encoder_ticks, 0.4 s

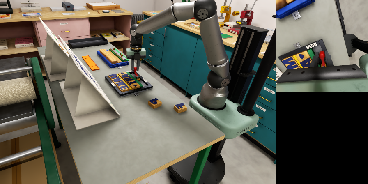R joints 13 22 -41 104 16 60 46, 368 -345 53, 0 0 -100, -96 30 0, 20. Torso joints 394. Base. Camera 891 556 556, -44 -72 -54, -87 50 5
2199,2297,1580,3237,2234,2727,2577,20,394,0,0,2048

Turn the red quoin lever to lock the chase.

2155,2273,1527,3282,2234,2714,2764,10,394,0,0,2048
